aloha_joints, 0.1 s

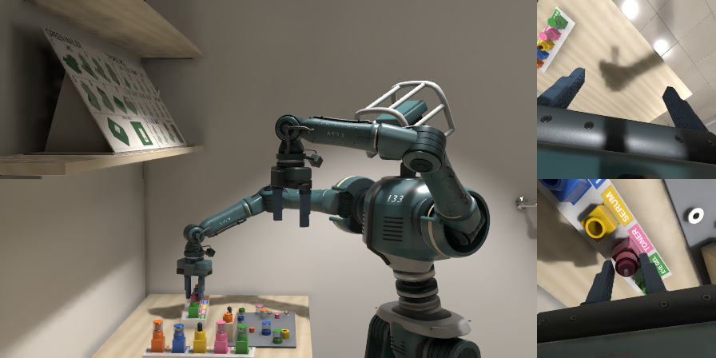R joints 95 69 -120 66 -78 68 135, 453 -561 943, -1 -1 -100, -64 77 0, 36. L joints 132 23 -112 76 127 -97 47, 488 130 1289, 0 0 -100, 0 100 0, 110. Torso joints 488. Base. Camera 1217 1366 1485, -48 -88 -7, -88 48 0
[2.297, 0.407, -1.959, 1.318, 2.220, -1.684, 0.816, 1.00, 1.653, 1.200, -2.098, 1.154, -1.361, 1.180, 2.348, 0.33, 0.488, 0.000, 0.000, 0.000]

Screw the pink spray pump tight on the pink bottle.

[2.296, 0.407, -1.960, 1.318, 2.220, -1.684, 0.815, 1.00, 1.629, 1.202, -2.062, 1.153, -1.380, 1.192, 1.890, 0.33, 0.488, 0.000, 0.000, 0.000]
